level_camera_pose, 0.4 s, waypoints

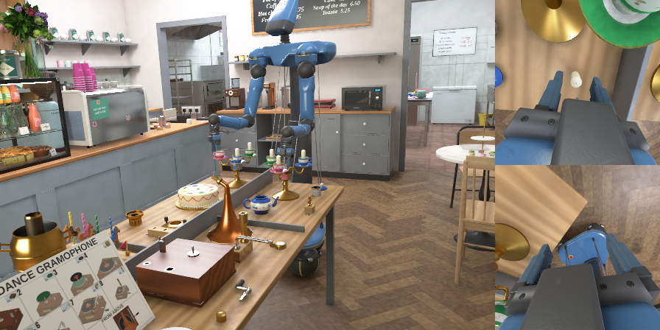R -239 536 2713, 0 100 1, -38 -1 93, 94. L 187 588 2369, -16 94 -30, -89 0 47, 48. Base. Camera 709, -1 23 97, 100 5 0
R440634928500600501462499593094 L547647842484594470411500547048 B500500500

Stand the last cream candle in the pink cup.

L547660843484594470411500546048
